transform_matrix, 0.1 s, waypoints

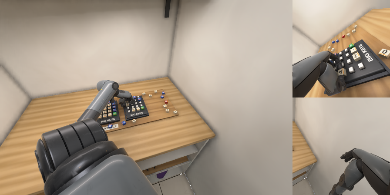R 448 -56 408, 0 1 -100, 100 -1 0, 96, tips 17 -13 122, 29 106 123, 6 107 125, -18 107 121. L 367 579 36, 4 0 -100, -98 18 -4, 7, tips 17 -29 107, 25 -61 108, 6 -45 63, -14 -43 56. Base. Head 50 42. Camera 103 62 608, 48 57 -66, 76 -65 0
right matrix: 0.011 1.000 0.002 0.448 1.000 -0.011 0.007 -0.056 0.007 0.002 -1.000 0.408; gripper: 0.096; thumb: 0.017 -0.013 0.122; index: 0.029 0.106 0.123; middle: 0.006 0.107 0.125; ring: -0.018 0.107 0.121
left matrix: -0.176 -0.984 0.040 0.367 -0.984 0.176 -0.004 0.579 -0.003 -0.040 -0.999 0.036; gripper: 0.007; thumb: 0.017 -0.029 0.107; index: 0.025 -0.061 0.108; middle: 0.006 -0.045 0.063; ring: -0.014 -0.043 0.056
base: 0.000 0.000 0.000
head: 0.868 0.730

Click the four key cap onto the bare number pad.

right matrix: 0.020 1.000 0.000 0.449 1.000 -0.020 0.003 -0.054 0.003 0.000 -1.000 0.408
left matrix: -0.174 -0.984 0.025 0.367 -0.985 0.174 -0.009 0.580 0.004 -0.027 -1.000 0.037; gripper: 0.010; thumb: 0.017 -0.026 0.107; index: 0.025 -0.063 0.108; ring: -0.013 -0.043 0.056
head: 0.858 0.729
